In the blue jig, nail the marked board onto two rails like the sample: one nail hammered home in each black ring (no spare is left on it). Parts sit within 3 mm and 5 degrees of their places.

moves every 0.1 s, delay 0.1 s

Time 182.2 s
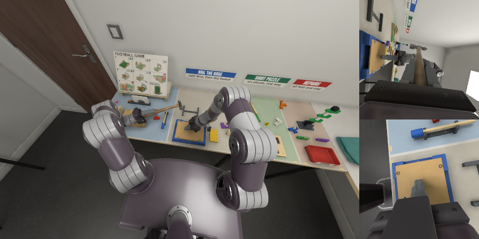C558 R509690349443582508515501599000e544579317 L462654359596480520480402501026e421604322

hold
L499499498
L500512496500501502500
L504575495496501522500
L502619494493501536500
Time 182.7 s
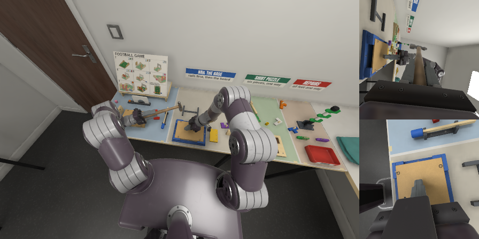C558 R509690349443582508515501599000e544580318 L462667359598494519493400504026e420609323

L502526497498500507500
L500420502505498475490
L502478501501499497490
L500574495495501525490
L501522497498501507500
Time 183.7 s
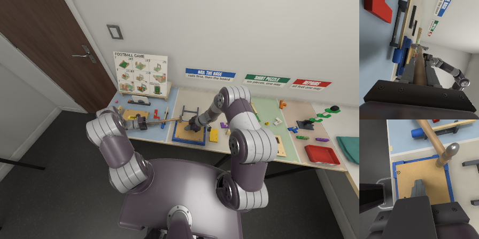C558 R509690349443582508515501599000e544580317 L463680357598502518501400506026e419616323

L501476503501499498500
L501573493495502523500
L502519497499500505500
L499419503505498475490
L501476501501499496490
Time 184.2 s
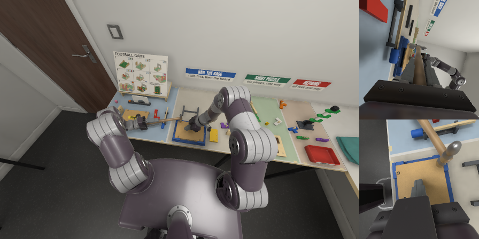C558 R509690349443582508515501599000e545580317 L463668358598492519491400504026e420610322

L500574494495501525490
L501519498499500506500
L499419502505499476490
L502475500501500496490
L500574494495501525490
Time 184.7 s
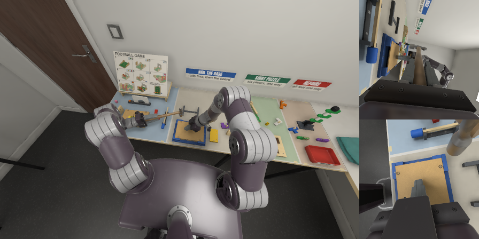C558 R509690349443582508515501599000e544580318 L462669358598495519494400504026e419610323

L501518498499500506500
L498406504506498472500
L497399505506498474500
L498453498
hold
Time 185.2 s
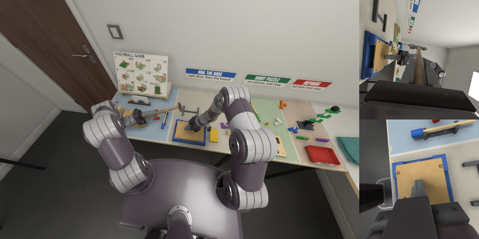C558 R509690349443582508515501599000e544580318 L461655359596481520480402502026e420604323

L499496500501500498500
hold
L501496498501500498500
hold
L501498495
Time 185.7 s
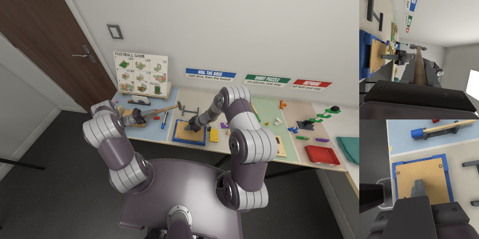C558 R509690349443582508515501599000e544579317 L461655359596480520479402501026e420604322

L498503480501500499500
L496509463502500500500
L494512454502500500500
L494513453502500500500
L495514452502500500500
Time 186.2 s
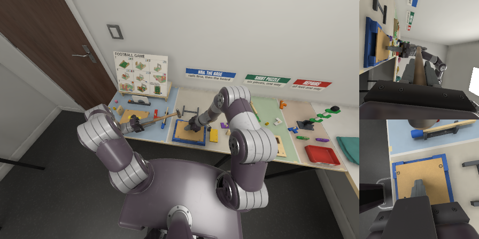C558 R509690349443582508515501599000e544580317 L459660342596481519481402499026e414605315

L495512454503500500500
L496509464
L498505476
L500501488
L501499495
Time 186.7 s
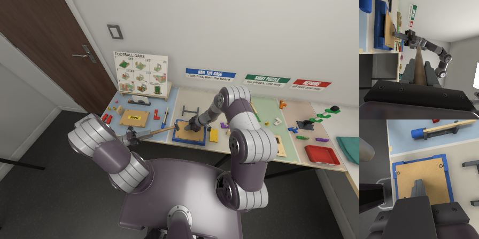C558 R509690349443582508515501599000e544580318 L457665326596481519482402496026e409608307

hold
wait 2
L500500496503500500500
L500500494504500500500
L500500496
L501503498501500501500
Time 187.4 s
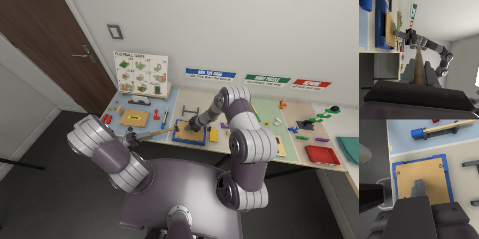C558 R509690349443582508515501599000e544580318 L456665325597482518483402493026e408608306

L504527500498500513500
L503546501496499522500
L501510499499500504500
L499468497503501484500
L501490499501500495500
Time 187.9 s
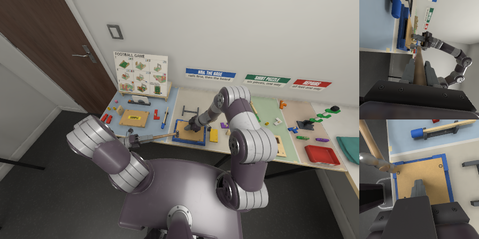C558 R509690349443582508515501599000e544580317 L457673325598494518495400495026e408609306

L502529501497499514500
L501506499500500503500e503502498
L499467497504501484500
L501490498501500495500
L501529500497499514500
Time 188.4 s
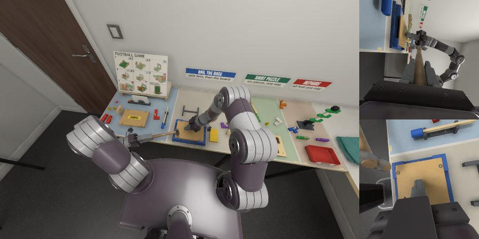C558 R509690349443582508515501599000e544579317 L457669325598489518490401494026e409608305

L501507499500500503500
L499467497504501484500
L501489499501500495500
L501529501497499514500
L501507499499500503500
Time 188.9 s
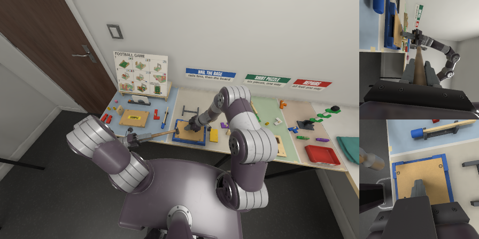C558 R509690349443582508515501599000e544579317 L457674325598497519498400496026e409608305

L500467497504501484500
L501489499501500495500
L501528501497499513500
L501507498500500503500
L500467496504501484500
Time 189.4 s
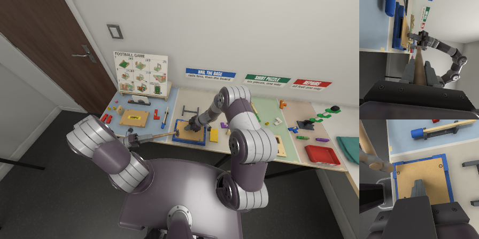C558 R509690349443582508515501599000e544579317 L457677325598503519503400497026e409608306

L501491499501500496500
L501530501497499514500
L501507499499500503500
L500467497504501484500
L500490499501500496500
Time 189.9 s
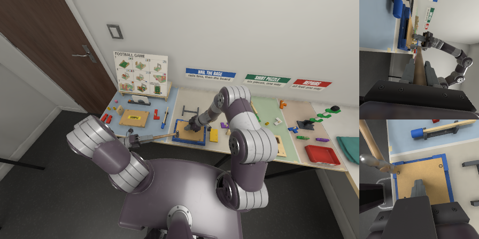C558 R509690349443582508515501599000e544579317 L457674325598496518497400496026e409608306

L501530501497499514500
L501507499500500503500
L500465497504501483500
L500489499501500496500
L501530501497499514500
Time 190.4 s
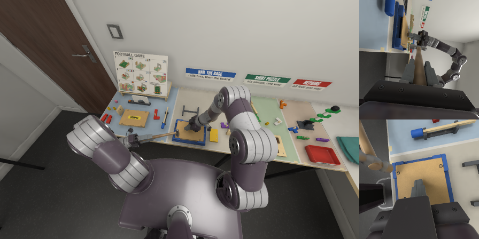C558 R509690349443582508515501599000e544579317 L457670325598491518492400495026e409608306

L501507499500500503500
L500461497504501481500
L499459498504500482500
L499481498502500491500
hold
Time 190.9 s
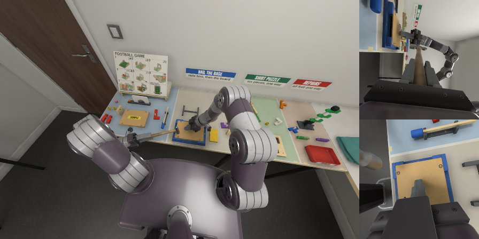C558 R509690349443582508515501599000e544579317 L457667325597485518486401493026e408608306

hold
hold
L501489499501500495500
L500480500502500491500e503500501
L500485500e503501501
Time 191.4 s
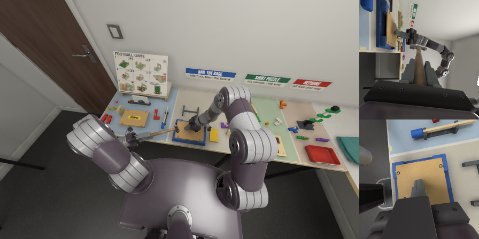C558 R509690349443582508515501599000e544579317 L456663325596479518480402493026e409607306

L502500499500500500500e501501500
L505537501496499518500e501502499
L504561502494499529500e503503497
L502513500499500506500
L499455497505501478500
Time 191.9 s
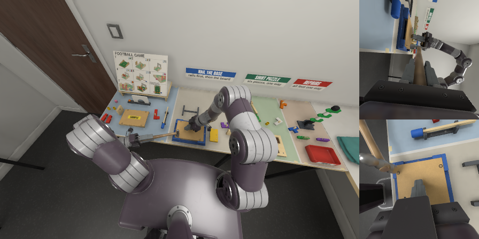C558 R509689349443582508515501599000e544579317 L458674325598500519500400497026e410607305

L500486499502500494500
L501541500496499519500
L501509499499500504500
L499457497504501479500
L501488499501500495500
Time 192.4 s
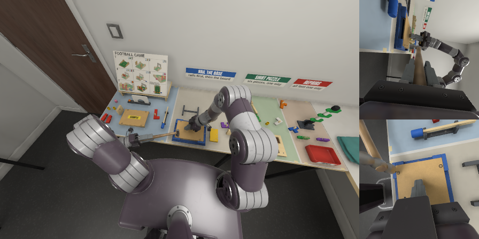C558 R509689349443582508515501599000e544579317 L457668325598489518490401495026e409607306

L501538501496499518500
L501507499500500503500
L499457496505501479500
L501488498501500495500
L500540501496499519500
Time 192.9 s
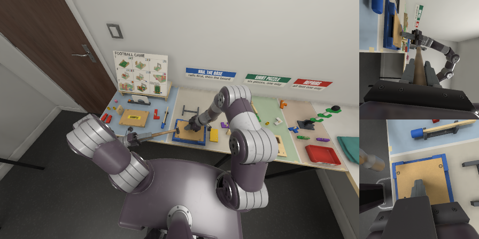C558 R509689349443582508515501599000e544579317 L457669325598492518493400495026e409607306

L501509499500500504500
L498448496506501475500
L497447496505501476500
L498476498502500488500
hold
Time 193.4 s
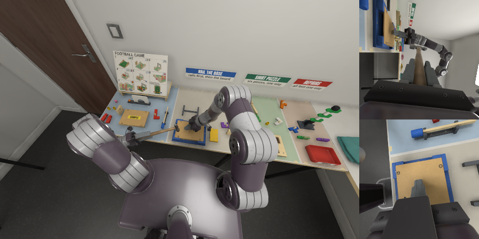C558 R509689349443582508515501599000e544579317 L456662325596479518480402493026e409606306

L500497500
L500498499501500499500
hold
hold
L501493501499500497500
L501490501499501496500
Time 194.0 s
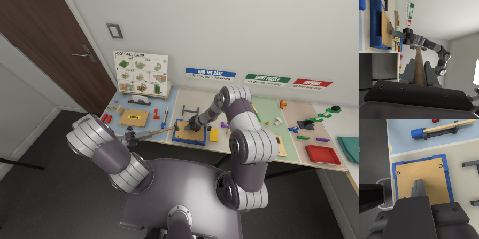C558 R509689349443582508515501599000e544579317 L456662325596479518480402493026e409606306

L500491500499501496500
L502504500499500502500
L506546501495499522500
L504576501493499536500
L502516499499500507500
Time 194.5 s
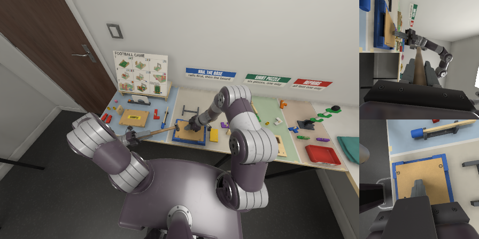C558 R509689349443582508515501599000e544579317 L458677326598506519506400500026e409606306

L499446498506501474500
L501484500501500496500
L500548500495499523500
Re500500501 L501513498499500506500e503502497
L499446497506501474500
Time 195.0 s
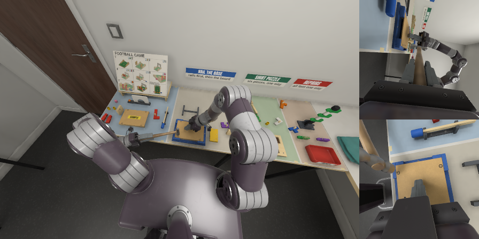C558 R509689349443582508515501599000e544579317 L457678326598504519505400500026e409608306

L501484500501500496500
L500548501495499523500
L501511499499500505500
L498445497506501474500
L501484500501500496500
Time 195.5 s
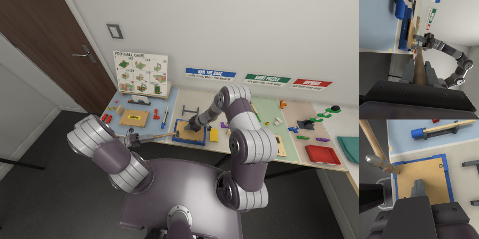C558 R509689349443582508515501599000e544579317 L458672326598496518496400498026e410606306

L500549501495499524500
L501511499499500505500
L498446496506501474500
L501484500502500496500
L500547500496499523500
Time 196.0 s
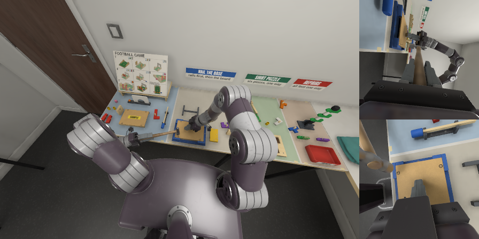C558 R509689349443582508515501599000e544579317 L457666326598487518488401497026e410606306

L501511500499499505500
L497438498506500470500
L495434497506501471500
hold
L499493499501500496500
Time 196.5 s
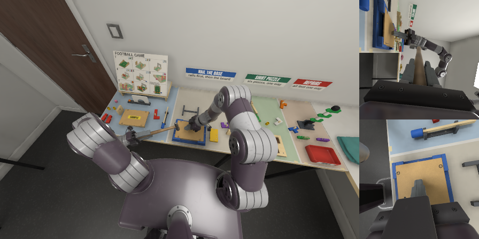C558 R509689349443582508515501599000e544579317 L456660325596477518478403495026e409606307

hold
hold
hold
L503479503497500500500
L505476506493500505500
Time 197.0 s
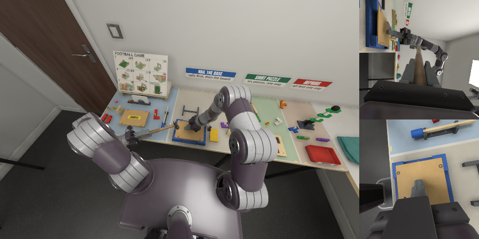C558 R509689349443582508515501599000e545579317 L456657326596478519478403497026e410602307

L508546503490500524500
L503608497491501536500
L500525499498500507500
L499420503506499475500e506474495
Re500499503 L502476500501500498500e506484497
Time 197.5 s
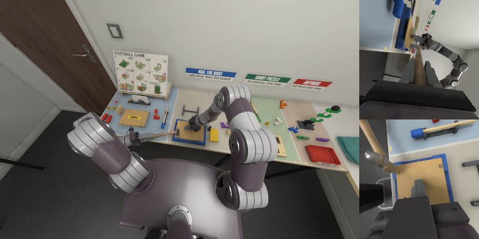C558 R509690349444582508515501599000e545579317 L458663328598494520493400504026e412600306

L501574492495502523500
L500520498499500505500
L498418505506498475500
L502477501501500498500
L501573493495502523500
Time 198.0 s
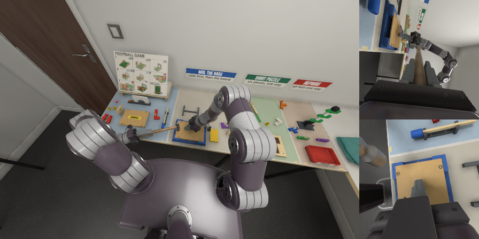C558 R509690349443582508515501599000e544579318 L458665328598496519495400504026e411601307

L501518498499500505500
L498417504506498475500
L501477501501500498500
L500574493495502523500
L501519497499501505500
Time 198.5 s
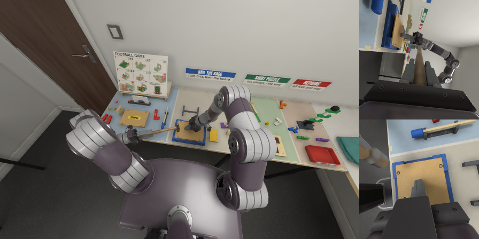C558 R509690349443582508515501599000e544579318 L457678327598509518508401507027e409605307

L499418503506499475500
L502475500501500498500
L501572493495501523500
Re500500499 L501516498499500504500e502509498
L499419503506499475500
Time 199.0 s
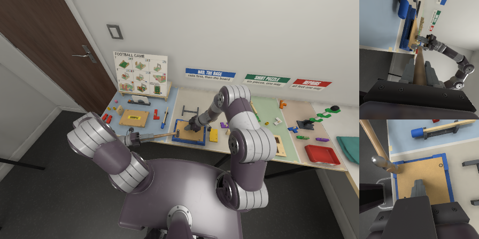C558 R509690349443582508515501599000e544579318 L458676327598502519501400506026e410607307

L502477501501500498500
L501574494495501523500
L501516498499500504500
L499418502505499475500
L501477500501500498500
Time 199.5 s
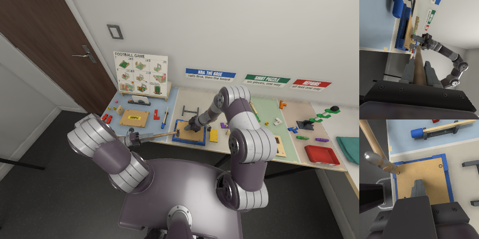C558 R509690349443582508515501599000e545580317 L458665328598494520493400504026e412601306

L500571494495501522500
L501516498499500504500
L500417503506499475500
L503475501501500497500
L501574494495501523500
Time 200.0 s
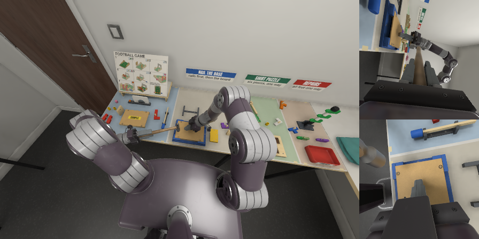C558 R509690349443582508515501599000e544580318 L458672328598502519501400506026e410601307

Re500500499 L501519498499500505500e501510498
L497405504507498471500
L497400503506499474500
L500455497
L500488499501500495500
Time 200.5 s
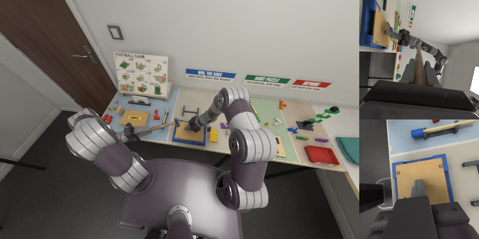C558 R509691349443582508515501599000e544580318 L457653328596481520480402501026e411597306

hold
L500497499
hold
hold
hold
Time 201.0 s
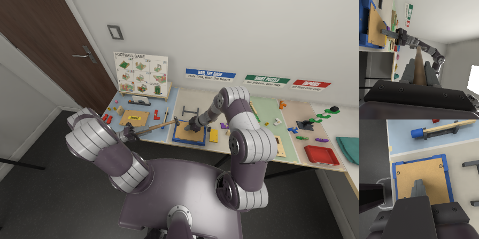C558 R509691349443582508515501599000e544580318 L457652328596480520480402501026e412597306

L500500498
L502512496500501502500
L505576493495502522500
L502619491492502536500
L502528497498500508500
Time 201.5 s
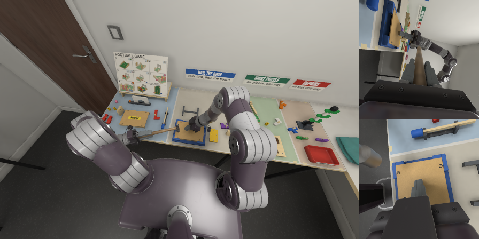C558 R509691349443582508515501599000e544580318 L458679326598509518507401507026e410607306

L500421504505498476500
L502478501501500499500
L500574493495502523500
L501520499499500505500
L499419505506498475500
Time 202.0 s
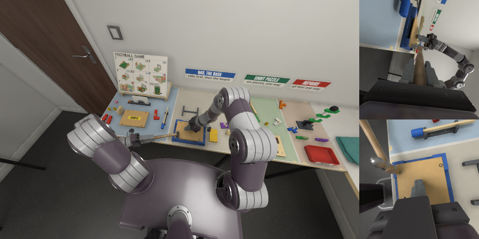C558 R509691349443582508515501599000e544580318 L458678326598503518502400506026e410609307

L502474501501500497500
Re500500501 L500574492495502523500e500528499
L500518498499500505500
L499417505506498475490
L502475502501499496490
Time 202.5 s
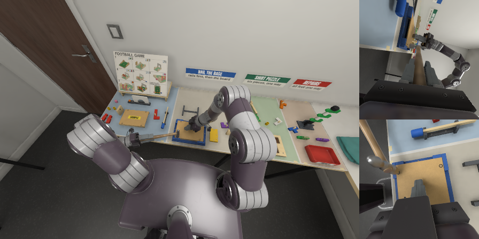C558 R509690349443582508515501599000e545579318 L458664327598492519491400503026e412602306

L500575493495501525490
L500516498499500505500
L499418503505499475500
L502475502501500498500
L501573493495502523500
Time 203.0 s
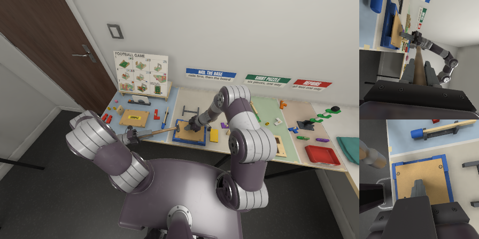C558 R509690349443582508515501599000e544579318 L458666327598497519496400504026e410601306

L500517498499500504500
L498418504506498475500
L501475501501500498500
L501573492495502523500
Re500500499 L501519498499500505500e502510498
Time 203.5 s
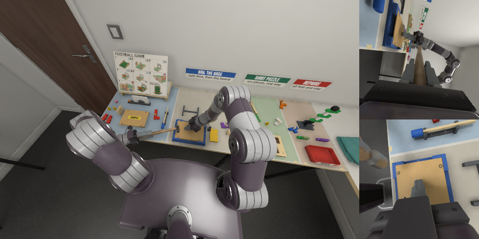C558 R509690349443582508515501599000e544579318 L457679326598509518508401507027e409606307

L499418505506498475500
L502476501501500498500
L501571492495502522500
L501517498499500504500
L499418504505498475500
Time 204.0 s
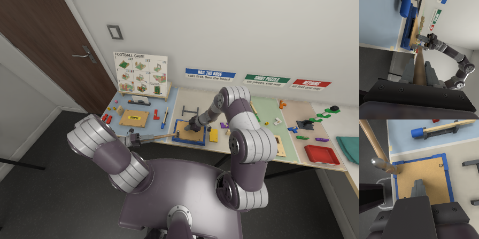C558 R509690349443582508515501599000e544580318 L458677326598502518501400506026e410608306

L502476501501500498500
L501572493495502523500
L501519498499500505500
L498406504506498471500
L497398505506498473500
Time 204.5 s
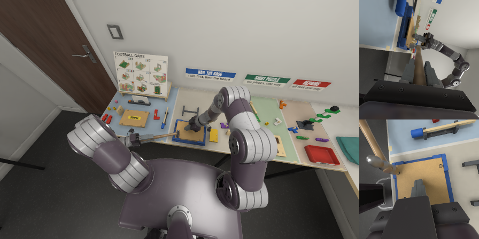C558 R509690349444582508515501599000e545580317 L458664327598492519491400504026e411601305

L499454499
L499488498502500495500
L499495499
hold
hold
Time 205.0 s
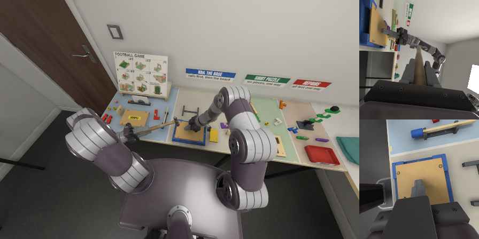C558 R509690349443582508515501599000e544580318 L457652327596480519480402501026e411597306

hold
hold
L501499498
L503512498499500502500
L506576496495501522500
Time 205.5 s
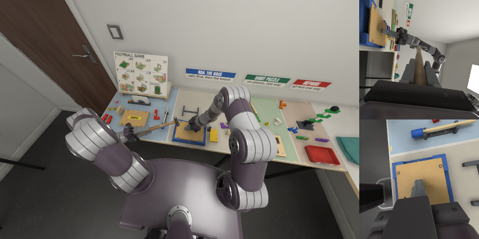C558 R509690349443582508515501599000e544580318 L457654327596482520481402501026e411598306

Re500500501 L503619494492501536500e499544500
L502527498498500508500
L500418503506498475500
L501478500501500499500
L500574493495502523500
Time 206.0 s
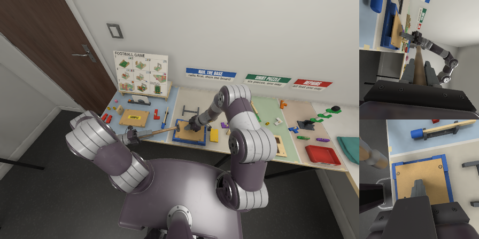C558 R509689349443582508515501599000e544579318 L458666327598496520495400504026e410601306

L500520499499500505500
L498417505506498475500
L501476501501500498500
L501574493495502523500
L501519498499500505500
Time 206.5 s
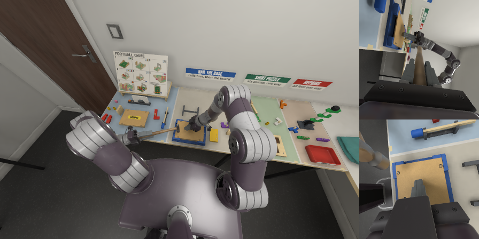C558 R509689349443582508515501599000e544579318 L458679326598509518508401507027e409606307

L499418504506498475500
L501473501501500497500
L500571493495502522500
L501519498499500505500e503510497
L499419504506498475500
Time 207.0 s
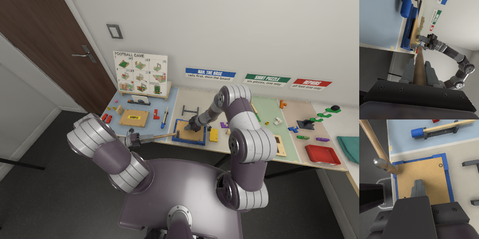C558 R509690349443582508515501599000e544579318 L458677326598502519501400506026e410609306

L502476501501500498500
L501574493495502523500
L500516498499500504500
L498418504506498475500
L501475501501500498500
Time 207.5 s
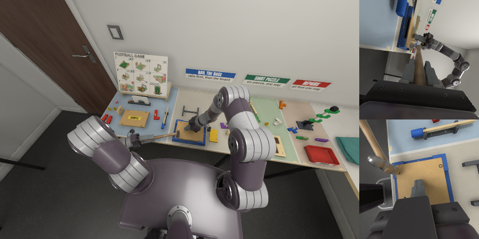C558 R509691349443582508515501599000e545580318 L458667327598494520493400504026e412603305

L501573492495502523500
L501517498499500504500
L499419504505498475500
L502475503501499497500
L501574494495501523500
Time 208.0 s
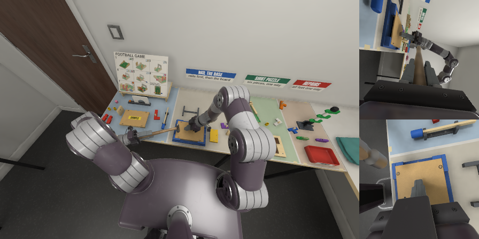C558 R509691349443582508515501599000e544580319 L458668327598496520495400504026e411603306

L501518498499500505500
L499418502506499475500
Re500500501 L502474501501500497500e505484498
Re500500502 L501574493495502523500e501529499
L501517498499500504500
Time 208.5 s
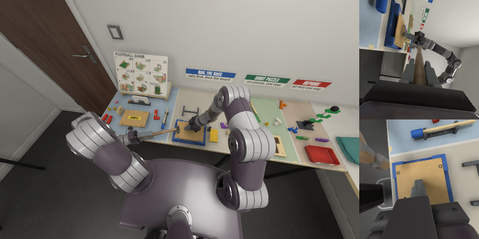C558 R509689349443582508515501599000e544578319 L458679326598510518508401507026e410606306

L498406504507498471500
L497400503506499474500
L499454497
L499489498501500495500
hold
